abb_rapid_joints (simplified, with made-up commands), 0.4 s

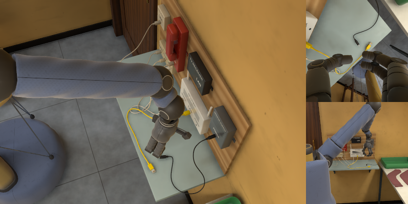R joints 14 136 -51 105 -49 40 -97, 322 -865 135, -1 10 -100, -99 -14 0, 22, tips 0 -23 158, 15 22 160, -15 21 160. Torso joints 567. Base. Camera -102 -1177 1238, 41 34 -85, 64 -77 0
MoveAbsJ [14.1,135.8,-51.1,105.0,-49.2,40.4,-96.6], v10, fine, tool0;
g_MoveTo 21.5;
Set_thumb [0.0,-22.5,158.3];
Set_index [15.2,22.0,160.4];
Set_middle [-15.2,21.1,159.9];
Set_torso [567.3];
Set_base [0.0,0.0,0.0];

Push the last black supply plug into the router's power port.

MoveAbsJ [8.0,135.3,-51.7,105.6,-43.2,37.8,-118.9], v100, fine, tool0;
g_MoveTo 21.0;
Set_thumb [0.0,-22.7,158.7];
Set_index [15.2,22.2,160.3];
Set_middle [-15.2,21.4,159.9];
